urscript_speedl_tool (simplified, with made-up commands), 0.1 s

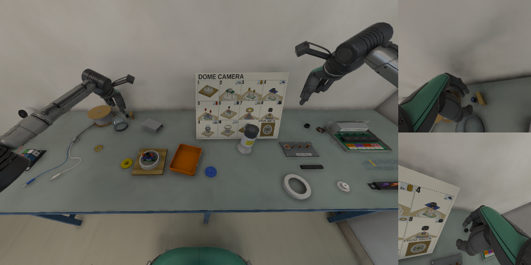R 387 275 430, 0 100 1, 49 -1 87, 20, tips 14 23 125, 15 70 126, 6 44 74, -10 41 66, -21 39 59. L -379 406 532, 0 100 0, 47 0 -88, 26, tips 15 -26 124, 24 -67 125, 6 -67 125, -10 -40 66, -22 -39 60. Base. Head 0 32. Camera 1178, 0 74 68, 100 0 0

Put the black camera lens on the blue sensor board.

right: speedl(in_tool([0.000, 0.000, 0.000, 0.00, 0.00, 0.00]), a=5)
right: rq_move(204)
right: set_thumb([0.000, 0.000, 0.000])
right: set_index([0.000, 0.000, 0.000])
right: set_middle([0.000, 0.000, 0.000])
right: set_ring([0.000, 0.000, 0.000])
right: set_little([0.000, 0.000, 0.000])
left: speedl(in_tool([0.009, -0.017, 0.010, 0.00, 0.00, 0.00]), a=5)
left: rq_move(187)
left: set_thumb([0.000, 0.000, 0.000])
left: set_index([0.000, 0.000, 0.000])
left: set_middle([0.000, 0.000, 0.000])
left: set_ring([0.000, 0.000, 0.000])
left: set_little([0.000, 0.000, 0.000])
set_base([0.000, 0.000, 0.00])
set_head([0.00, 0.00])
